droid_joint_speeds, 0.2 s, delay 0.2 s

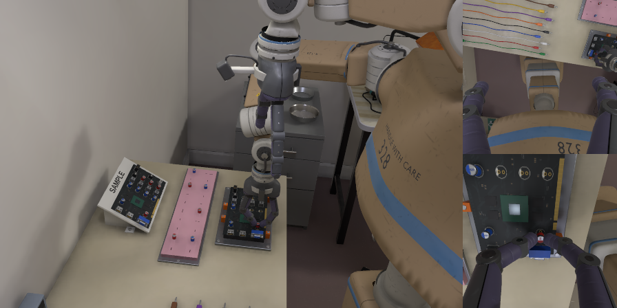R joints 83 42 -116 119 -65 -20 -4, 280 -280 48, 0 0 -100, -98 21 0, 6, tips 0 -11 146, 0 12 146. L joints 158 -16 -133 74 -32 78 -72, 347 9 470, 0 0 -100, 0 -100 0, 126, tips 0 75 146, 0 -74 147. Torso joints 570. Base. Camera 493 626 848, -12 -83 -54, -99 11 6

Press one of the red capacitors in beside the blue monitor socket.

[-0.06, -0.03, -0.01, -0.07, 0.05, -0.03, -0.05, 1.00, 0.000, 0.005, 0.000, 0.000, -0.006, -0.001, 0.00, 0.00, 0.00, 0.00, 0.00, 0.00, 0.00, 0.00, 0.000, 0.000, 0.000, 0.000, 0.000, 0.000, 0.000, 0.000, 0.000, 0.00]
